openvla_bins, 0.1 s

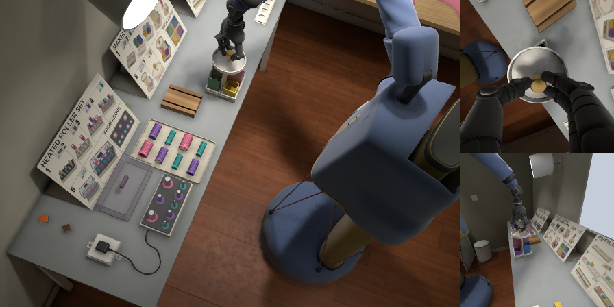R -2 -401 1833, -10 45 89, -58 -75 31, 19, tips 0 -21 176, 15 17 177, -15 23 177. Base. Camera 1680, 10 -45 -89

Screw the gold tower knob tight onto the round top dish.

128 129 129 128 128 128 6 128 128 128 128 128 128 128 128 128 128 128 128
